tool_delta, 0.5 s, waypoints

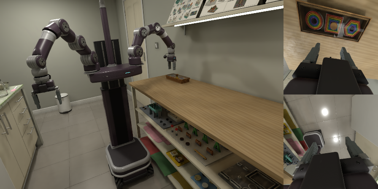R -525 288 797, 0 100 0, -92 0 -40, 94. L 282 336 1667, 0 100 0, 41 0 -91, 70. Base. Camera 478, -3 33 94, 100 10 0

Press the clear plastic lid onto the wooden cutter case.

done
